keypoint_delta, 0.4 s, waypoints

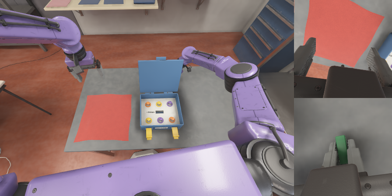R 140 639 538, -52 85 -11, -19 1 98, 19. L -262 421 358, 0 100 0, 98 0 17, 94. Base. Head -10 60. Camera 676, 0 87 50, 100 0 0

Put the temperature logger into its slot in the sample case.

R515469496497501509501501490 L500500500500500500500500500 B500500500
